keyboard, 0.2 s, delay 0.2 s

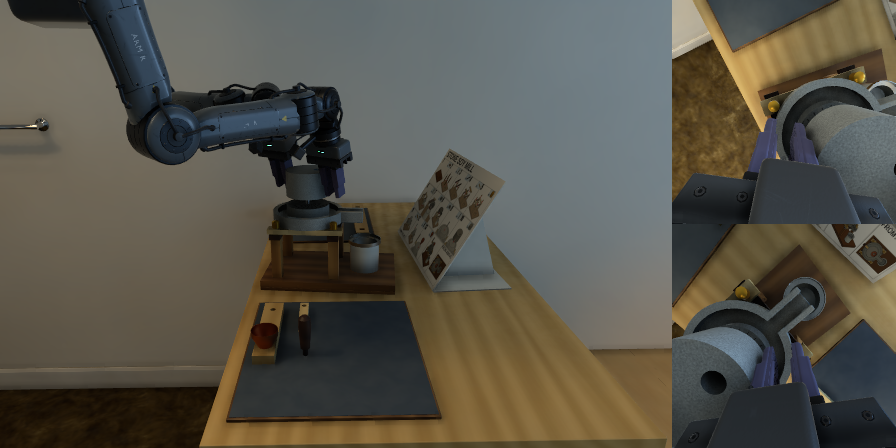R -5 295 1122, 14 97 20, 82 0 -57, 19. L -130 294 1210, 14 97 21, 82 0 -57, 19. Base. Camera 528, 0 32 95, 100 1 0

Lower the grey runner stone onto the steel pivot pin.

R> a1 f4 z4 L> f4 z4
